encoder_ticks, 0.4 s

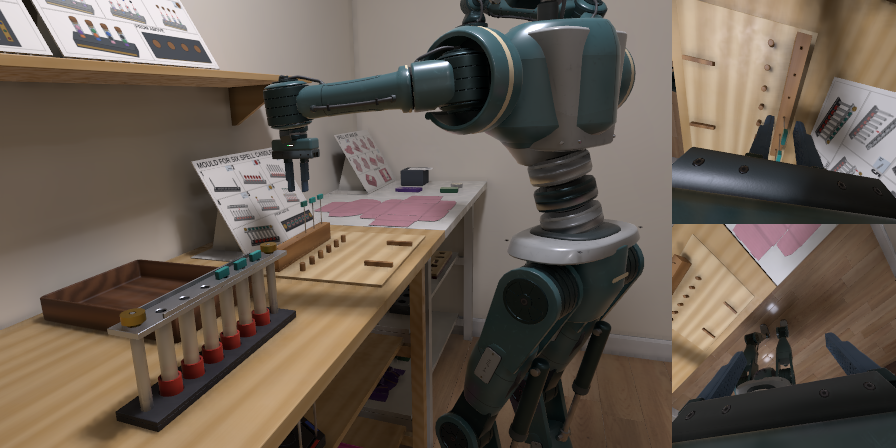R joints 143 49 -112 110 -52 97 -123, 361 -208 423, 0 0 -100, 0 -100 0, 110. L joints 84 46 -83 84 85 -92 -23, 529 272 190, 0 0 -100, 87 50 0, 28. Torso joints 456. Base. Camera -526 937 377, 78 -58 -23, -60 -80 -5
3674,2600,775,3303,1455,3154,654,110,3000,2571,1106,3000,3019,998,1788,28,456,0,0,2048

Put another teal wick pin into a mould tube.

3673,2600,775,3304,1454,3153,655,110,3001,2468,1083,2886,3011,1023,1783,28,457,0,0,2048
